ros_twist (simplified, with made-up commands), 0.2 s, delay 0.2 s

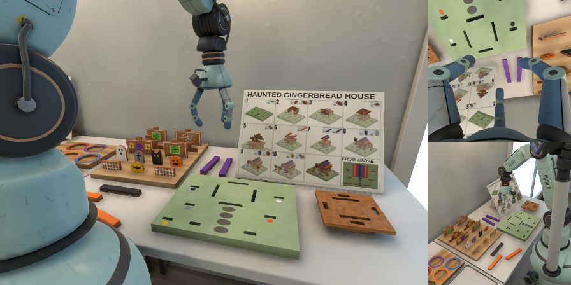R 389 -142 207, -4 -4 -100, 69 73 -6, 81, tips 0 -55 146, 39 23 147, -39 23 147. Base. Camera -217 -312 373, 90 26 -34, 27 -96 -2

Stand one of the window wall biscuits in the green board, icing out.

twist: {linear: {x: 0.139, y: 0.204, z: -0.078}, angular: {x: -0.03, y: 0.01, z: -0.83}}
gripper: {position: 0.054}
thumb: {thumb_x: 0.000, thumb_y: 0.043, thumb_z: 0.000}
index: {index_x: 0.001, index_y: -0.002, index_z: 0.000}
middle: {middle_x: -0.002, middle_y: -0.002, middle_z: 0.000}
cmd_vel: {linear: {x: 0.000, y: 0.000}, angular: {z: 0.00}}
